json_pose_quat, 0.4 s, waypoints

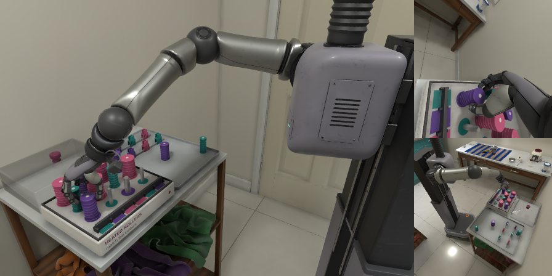R 571 125 113, -2 -7 -100, 92 38 -4, 36, tips 12 15 104, 20 63 105, 5 64 105, -8 33 53. Base. Camera 201 563 521, 17 -88 -45, -98 -19 1
{"arm": {"position": [0.571, 0.125, 0.113], "rotation": [0.013, 0.556, 0.830, -0.036], "gripper": 0.036, "thumb": [0.012, 0.015, 0.104], "index": [0.020, 0.063, 0.105], "middle": [0.005, 0.064, 0.105], "ring": [-0.008, 0.033, 0.053]}, "base": [0.000, 0.000, 0.000]}

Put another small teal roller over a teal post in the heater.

{"arm": {"position": [0.570, 0.124, 0.135], "gripper": 0.034, "thumb": [0.013, 0.017, 0.104], "index": [0.020, 0.064, 0.105], "middle": [0.005, 0.063, 0.105], "ring": [-0.008, 0.033, 0.054]}}
